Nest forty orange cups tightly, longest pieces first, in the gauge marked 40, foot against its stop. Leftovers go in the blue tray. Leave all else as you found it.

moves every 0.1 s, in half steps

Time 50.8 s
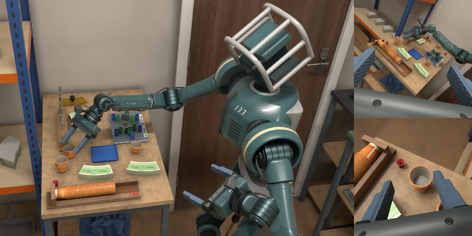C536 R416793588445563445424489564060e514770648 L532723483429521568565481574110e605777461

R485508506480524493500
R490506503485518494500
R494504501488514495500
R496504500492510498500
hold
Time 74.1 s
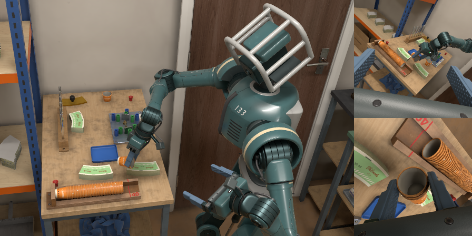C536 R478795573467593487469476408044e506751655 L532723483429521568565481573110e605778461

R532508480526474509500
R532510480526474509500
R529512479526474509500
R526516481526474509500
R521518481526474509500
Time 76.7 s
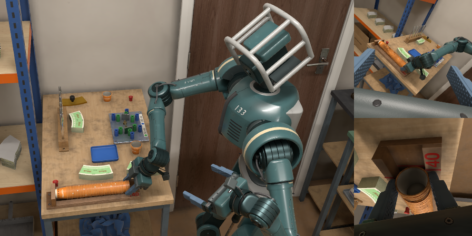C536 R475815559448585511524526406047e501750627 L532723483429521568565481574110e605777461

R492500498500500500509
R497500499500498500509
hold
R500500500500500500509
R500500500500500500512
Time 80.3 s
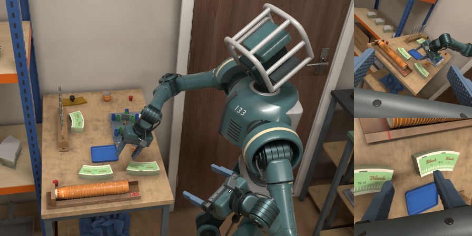C536 R471796584457590492415457470060e511759660 L532723483429521568565481573110e605778461

R486492536484534500500
R485494538484534500500e521512525
R486494540484534500500
R487494542484534500500
R486492545485534502500
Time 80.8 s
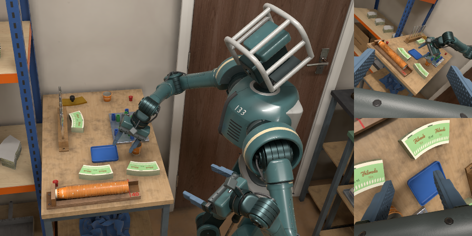C536 R467794594455589492411455505060e516761667 L532723483429521568565481573110e605777461

R484494546487534501500
R485494547487534501500
R485494550485536502500
R487494554485536502500
R485496555488536502500
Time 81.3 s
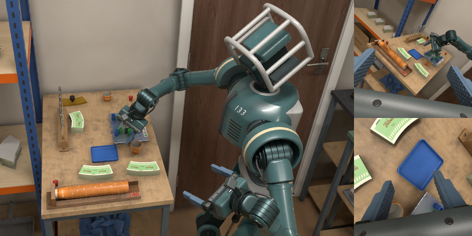C536 R463792607453588495418458539060e522760674 L532723483429521568565481573110e605777461

R484494557488536502500
R485496559488534502500
R485496563488534502500
R486498568489536504500
R486498568489536504500
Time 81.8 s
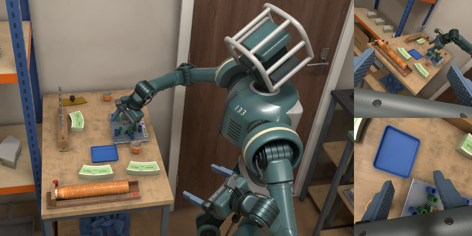C536 R459791623450587501436462567060e528758682 L532723483429521568565481573110e605777461

R486498572490536506500
R486498577490536506500
R486500581490536506500
R486502584491536508500
R486502589490536510500
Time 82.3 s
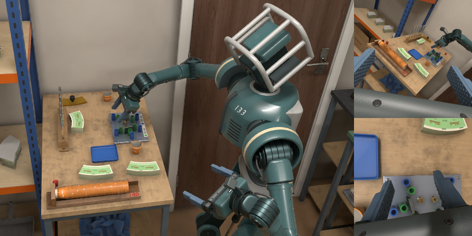C536 R455791644447584510464468588060e536755690 L532723483429521568565481573110e605777461

R486502593490534510500
R487504599491534512500
R486504602490534515500
R486506605489534518500
R486508609489532518500
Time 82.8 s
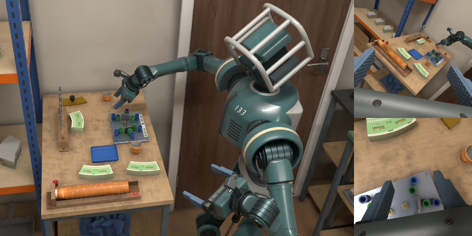C536 R451792670442579519497475597060e547748698 L532723483429521568565481573110e605777461

R487510611490530519500
R485510612489528522500
R482514607488524527500
R481518600488520527500
R482520582488516527500
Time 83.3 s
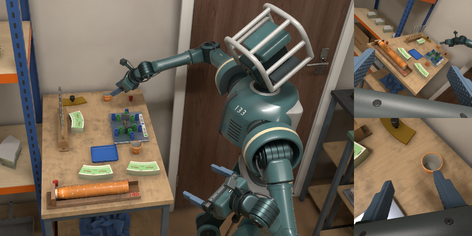C536 R446795698432568525524489596060e554741703 L532723483429521568565481573110e605777461

R483518560490512527500
R487518535493508520500
R491514517494504515500
R496508505
hold
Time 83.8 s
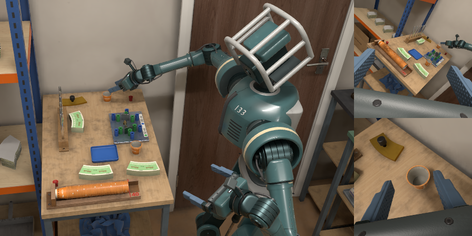C536 R443799707423559525531500595060e556743703 L532723483429521568565481573110e605777461

R500500500
hold
R498502501
R491514505
R482528508
R475540512
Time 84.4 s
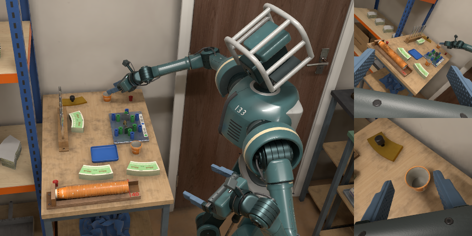C536 R440803709423559525531500595060e554747701 L532723483429521568565481573110e605777461

R473546513
R476544511
R482542508
R487530505500500500500
R490520503
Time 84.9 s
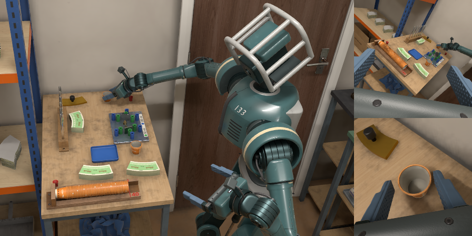C536 R435813711423558525531500595060e549757696 L532723483429521568565481574110e605777461

R497510502
R500504500
hold
hold
R500500500500500500485
hold
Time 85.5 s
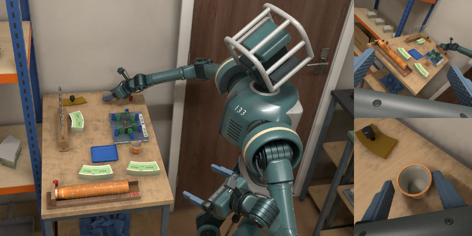C536 R435814711423558525531500595055e548758695 L532723483429521568565481573110e605777461

hold
hold
hold
hold
hold
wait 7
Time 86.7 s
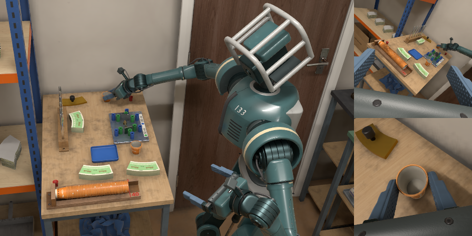C536 R435814711423558525531500595045e548758695 L532723483429521568565481573110e605777461

R500484500501498497500
R502468499503494494500
R502458492508488491500
R505460481514482485500
R508462466516478479500
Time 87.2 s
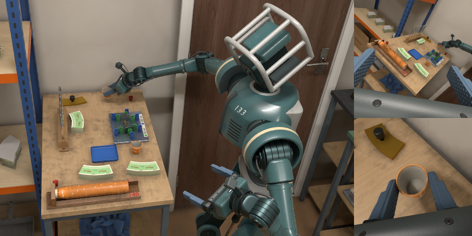C536 R436805709426563523521490597045e548751698 L532723483429521568565481573110e605777461

R513464454518474478500
R516468443517472481500
R516470436517470481500
R515474429517470481500
R516476427515470482500e495482503
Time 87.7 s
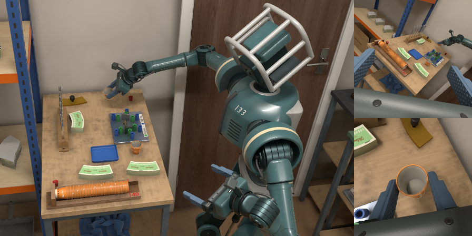C536 R440798692433573516492472596045e549744700 L532723483429521568565481573110e605777461

R517478421514470485500
R518480418514468485500
R519484416514466485500
R519482416514466488500
R521484415514466488500
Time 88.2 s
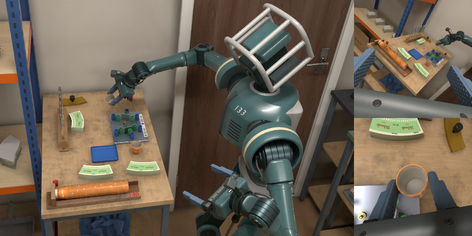C536 R446792671439579507461462584045e546743700 L532723483429521568565481573110e605778461

R520486413514466488500
R520488413513466490500
R521490415512466493500
R522492416512466493500
R522492416514464492500
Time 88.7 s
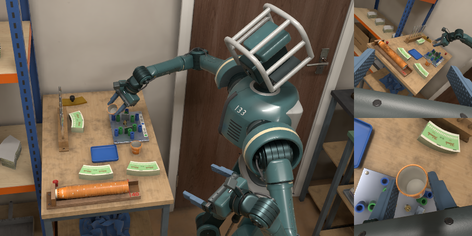C536 R451790648445583499435457562045e541746696 L532723483429521568565481574110e605777461

R523492418514464492500
R524494420513464495500
R525496422511464496500
R524498424512464498500
R525500426512464498500
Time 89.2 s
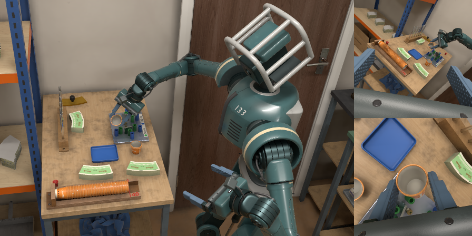C536 R458788627449586492417454531045e533750690 L532723483429521568565481574110e605777461

R524500429512464498500
R523502432513466499500
R525504435515466498500
R526504440516464500500
R526504440514464501500
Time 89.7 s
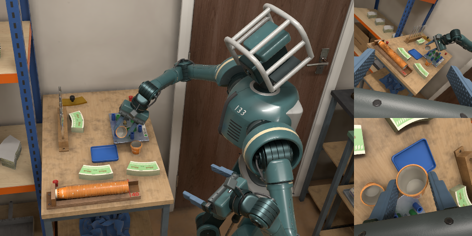C536 R465789610453587488412452496045e525754682 L532723483429521568565481574110e605777461

R525506442514466501500
R526508444514466501500
R525508447515464503500
R524508449515464503500
R526510453516466505500
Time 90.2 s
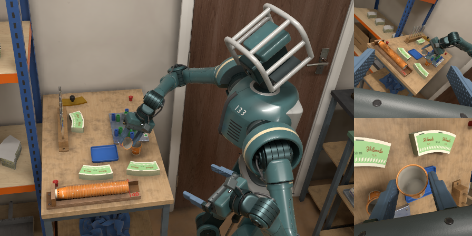C536 R472791595455588485420453463045e519756674 L532723483429521568565481574110e605777461

R525510456516466505500
R525512456518466504500
R525514458518468504500
R524514461519468505500
R523514464519466505500
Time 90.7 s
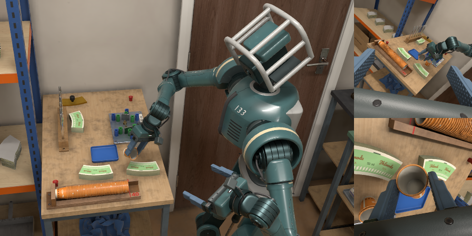C536 R478795584455588486438458433045e514757666 L532723483429521568565481574110e605778461

R523514464519466505500
R521514465519468505500
R521514468520470507500
R520514470522470506500
R518514471522470506500
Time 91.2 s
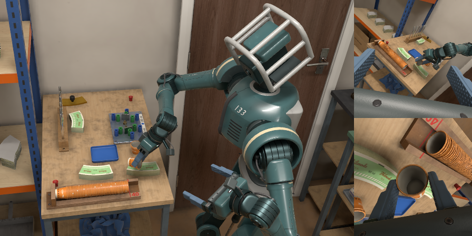C536 R484798576454588490464470412045e509757657 L532723483429521568565481574110e605778461

R518516471523470508500
R517516474523470508500
R516514475523470508500
R514516476525472507500
R512516477525472507500
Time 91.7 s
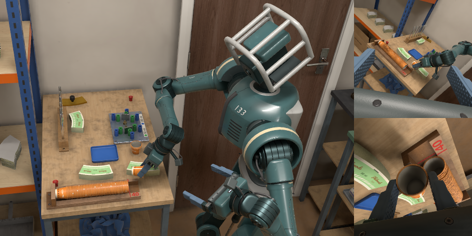C536 R489803569449586495491489401045e505756647 L532723483429521568565481574110e605777461

R510514476526472509500e480472456
R507514480526474509500e479464455
R505514481526474509500e481464454
R505516484526474509500e484466452
R499514487523478508500e488472459
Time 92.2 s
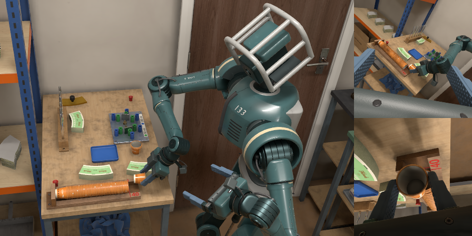C536 R490807564442582502516513402045e500748634 L532723483429521568565481574110e605778461

R498512492520482507500
R498510497516486505500
R496506498512490505500
hold
hold
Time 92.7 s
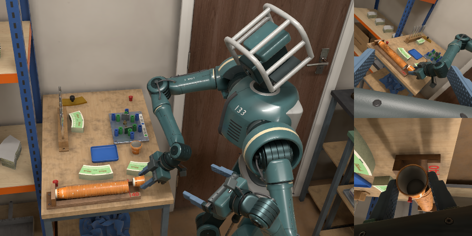C536 R490809563439579505524524406045e499746629 L532723483429521568565481573110e605777461

hold
R496512498500498500500
R491524496500496500500
R478524494500496500500
R466518492500496500500
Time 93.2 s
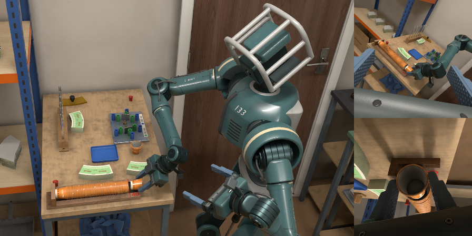C536 R486813562439579503526524406045e500747629 L532723483429521568565481574110e605777461

R466508492
R471502493
R478500494
R484500495
hold
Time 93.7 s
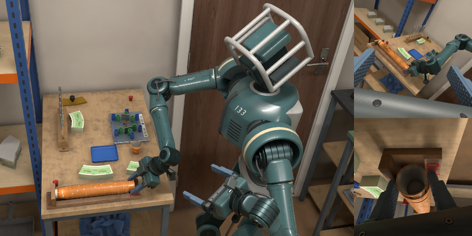C536 R480814560438579503527524407045e500746628 L532723483429521568565481573110e605777461

hold
hold
R500500500500500500512
hold
hold
hold
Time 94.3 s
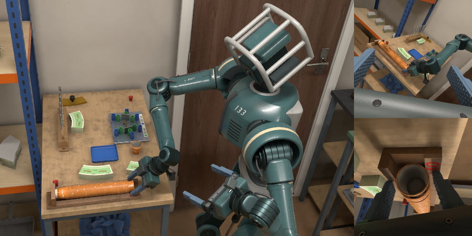C536 R480814560438579503527524407057e500746628 L532723483429521568565481573110e605778461

R505500502
R514500504500502500500
R522500506
R529500507501502502500
R529500507501504502500
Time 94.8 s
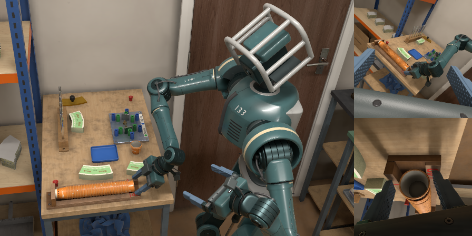C536 R485814562438578504525525406057e500746628 L532723483429521568565481573110e605778461

R524500505
R514500504
hold
R503500501
hold
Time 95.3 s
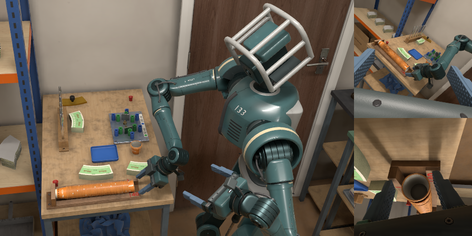C536 R488814562438578505524525406057e500747627 L532723483429521568565481573110e605778461

R500500500
R500500500500500500477
hold
R500500500
hold
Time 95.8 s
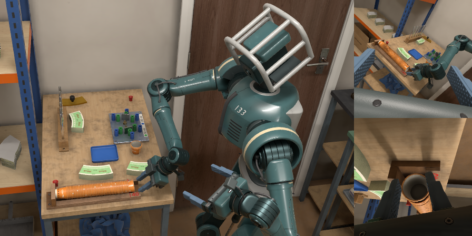C536 R488814562438578505524525406034e500747627 L532723483429521568565481573110e605778461

hold
hold
R496500500
R489500497
R484500495
R480500493
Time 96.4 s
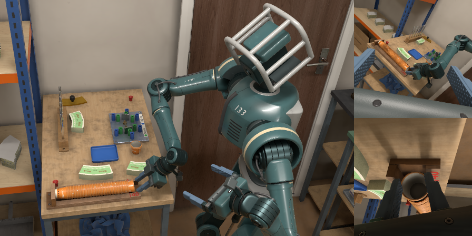C536 R486814562438578505524525406034e500747627 L532723483429521568565481573110e605777461

R476500495
R476500495
R479500496
R484500495
R486500496
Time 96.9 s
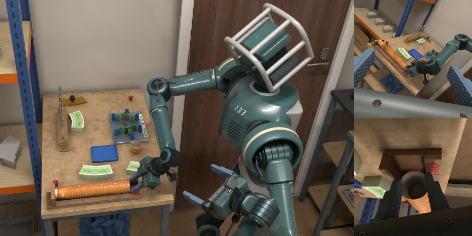C536 R480814560438578505524525406034e500746627 L532723483429521568565481573110e605777461

R489500497
hold
R492498498
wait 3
R495500498
R497500499
R501500502
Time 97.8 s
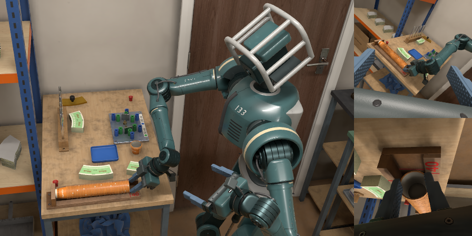C536 R480814560438579505524525406034e500746627 L532723483429521568565481573110e605778461

R505500502e503510505
R514500504e503510505
R521500504
R523500508
R522500506
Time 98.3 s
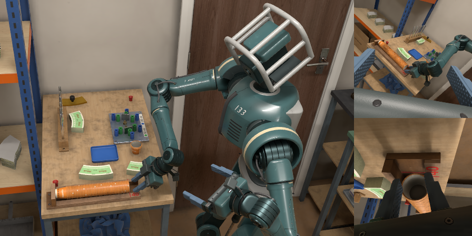C536 R484814561438578505524525406034e500747628 L532723483429521568565481573110e605777461

R515500503
hold
hold
hold
R505480502500500500525
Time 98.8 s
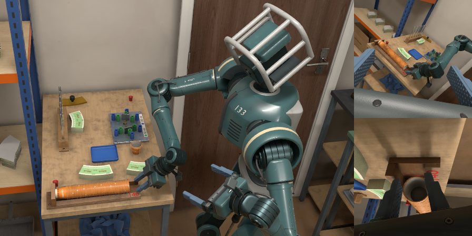C536 R486814562438578505524525406034e500747628 L532723483429521568565481573110e605777461

R511464503499502498500
R511466503494512497500
R509480504488520495500
R505490504483526494500
R502494503482530492500e500502509
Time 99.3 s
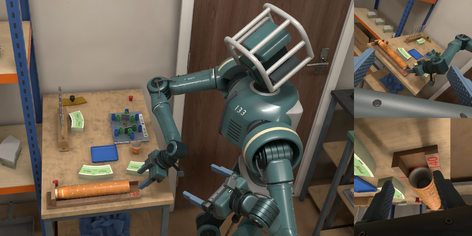C536 R488807563442581506510515402059e500746629 L532723483429521568565481573110e605777461

R501494506481532490500e497488506
R500492504480534493500
R501494506480534493500
R501496506481532490500
R499494507482532492500
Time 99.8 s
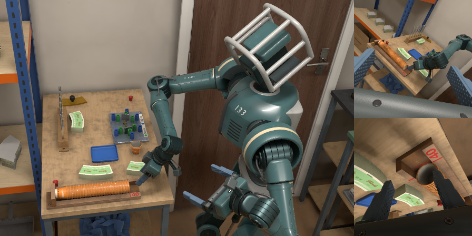C536 R488805564452587508480498402059e500746632 L532723483429521568565481573110e605777461

R497494506482532492500
R498494505482532492500
R498492505482534492500
R498492508482534492500
R497494506483534491500
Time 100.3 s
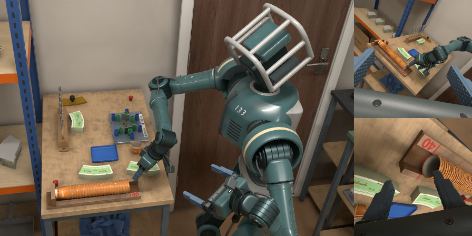C536 R487803566461592506450485414059e501749636 L532723483429521568565481573110e605777461

R497494506483532491500
R497492506483532491500
R497492506482534492500
R495492507484534493500
R495492507484534493500
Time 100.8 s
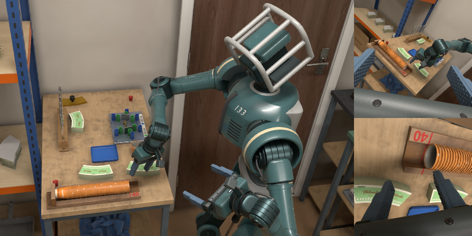C536 R486801568470595503425479437059e502752640 L532723483429521568565481573110e605777461

R496492509483534491500
R494492510483534491500
R494492510484534493500
R496492509486534492500
R494492510486534492500
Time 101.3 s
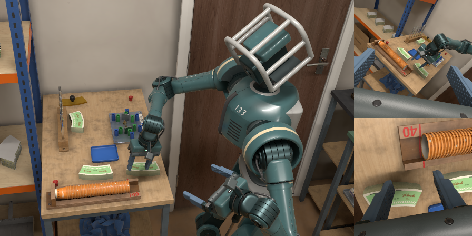C536 R485799570479598497408479467059e504754645 L532723483429521568565481573110e605777461

R493492513486534492500
R493492513486534492500e513518518
R494490515486536492500e513516518
R494492515486536492500
R494492517486536492500
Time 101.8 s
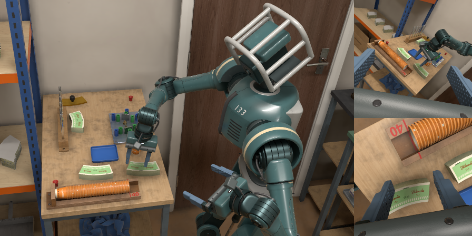C536 R483796574485598491401485501059e507757650 L532723483429521568565481573110e605777461

R493492520487536493500
R496492521487536493500
R497492523489534493500
R494492526489536493500
R493492529489536493500
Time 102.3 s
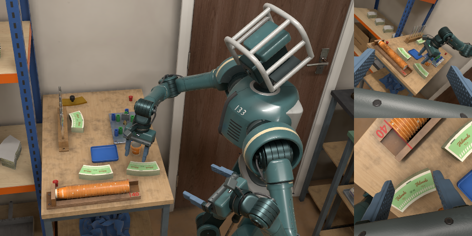C536 R481794580487598484406493535059e510759657 L532723483429521568565481573110e605777461

R497494531489536493500
R496494534490536494500
R495494540491536496500
R498496545491536496500
R499496551491538496500
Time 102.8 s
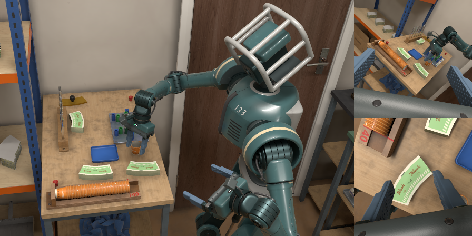C536 R480793591486597479423503564059e516760666 L532723483429521568565481573110e605777461

R499498556492538498500
R500498564493538499500
R501500571494538501500
R501502580497538506500
R501506587497536511500
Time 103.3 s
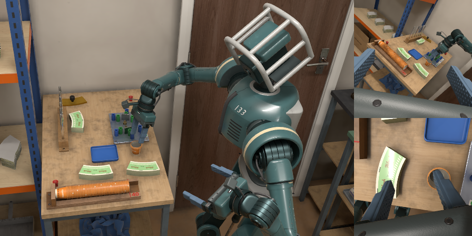C536 R480792609477595480450506586059e527758682 L532723483430521568565481573110e605777461

R500508581497530515500
R497512568499522519500
R496512541501512518500
R496512521501506513500
R495506507502504508500
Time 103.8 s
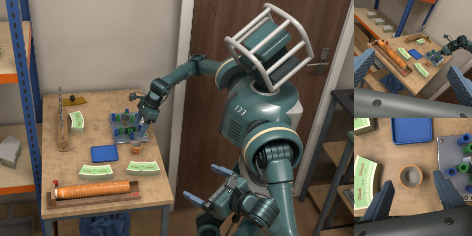C536 R480795622461591484463501593059e540752694 L532723483429521568565481573110e605777461

hold
hold
hold
R500518496
R499534489
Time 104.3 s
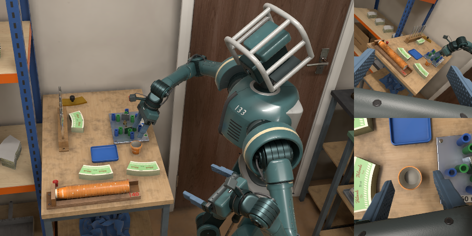C536 R480798621461591485463500593059e540753693 L532723483429521568565481573110e605777461

R498550485
R497554486
R497554490
R494546494
R495536496
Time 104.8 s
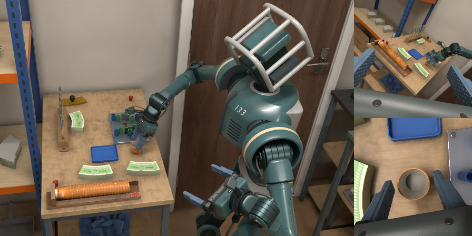C536 R478810619461591485463500593059e540760690 L532723483429521568565481574110e605777461

R496522498
R499510498
hold
R500500500
hold
R498500501500500500497
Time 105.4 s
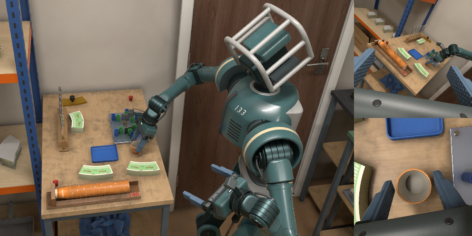C536 R478813618461591484463500593059e540761689 L532723483429521568565481573110e605777461

R500500500500500500496
R500500500
R500500500500500500497
hold
R500500500500500500497
